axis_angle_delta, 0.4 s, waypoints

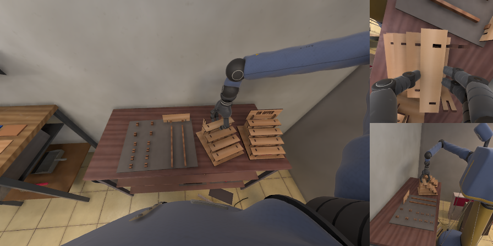R 614 -249 168, 2 0 -100, 94 34 2, 48, tips 0 -35 176, 15 35 178, -15 35 178. Camera 133 -11 788, 62 -3 -78, -5 -100 0

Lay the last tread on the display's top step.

position: 0.0 0.0 -0.2; rotation: 0.09 -0.99 -0.12 0.4; gripper: 3.3; thumb: 0.0 1.3 -0.4; index: 0.0 -1.1 -0.2; middle: 0.0 -1.1 -0.2
